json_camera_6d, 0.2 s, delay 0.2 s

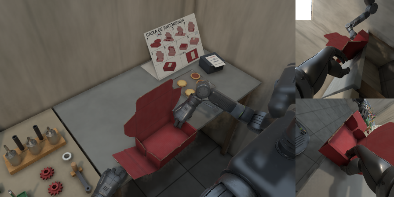R 166 132 1224, -12 58 81, -73 50 -46, 5, tips 14 34 124, 23 54 124, 6 54 123, -10 44 55, -22 42 51. L -120 327 1025, 17 -8 98, -52 84 16, 21, tips 15 -29 124, 23 -65 125, 6 -65 125, -10 -40 66, -21 -39 59. Base. Camera 1838, 0 -71 -71
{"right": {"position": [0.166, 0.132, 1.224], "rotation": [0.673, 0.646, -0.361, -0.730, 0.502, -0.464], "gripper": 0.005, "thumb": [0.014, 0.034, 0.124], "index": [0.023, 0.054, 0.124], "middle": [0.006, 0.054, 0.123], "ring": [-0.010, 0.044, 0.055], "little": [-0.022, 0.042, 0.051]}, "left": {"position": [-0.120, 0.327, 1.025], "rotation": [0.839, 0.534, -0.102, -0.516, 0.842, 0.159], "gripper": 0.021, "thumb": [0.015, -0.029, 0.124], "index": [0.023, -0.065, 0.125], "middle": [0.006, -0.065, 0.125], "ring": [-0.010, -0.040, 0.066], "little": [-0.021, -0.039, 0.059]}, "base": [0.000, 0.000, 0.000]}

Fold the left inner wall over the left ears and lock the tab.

{"right": {"position": [0.167, 0.139, 1.228], "rotation": [0.678, 0.636, -0.369, -0.729, 0.519, -0.447], "gripper": 0.000, "thumb": [0.017, 0.052, 0.118], "index": [0.022, 0.050, 0.122], "middle": [0.006, 0.051, 0.121], "ring": [-0.010, 0.043, 0.056], "little": [-0.022, 0.042, 0.051]}, "left": {"position": [-0.117, 0.313, 1.024], "rotation": [0.836, 0.538, -0.111, -0.520, 0.840, 0.156], "gripper": 0.024, "thumb": [0.015, -0.026, 0.124], "index": [0.023, -0.067, 0.125], "middle": [0.006, -0.067, 0.125], "ring": [-0.010, -0.040, 0.067], "little": [-0.022, -0.039, 0.059]}, "base": [0.000, 0.000, 0.000]}
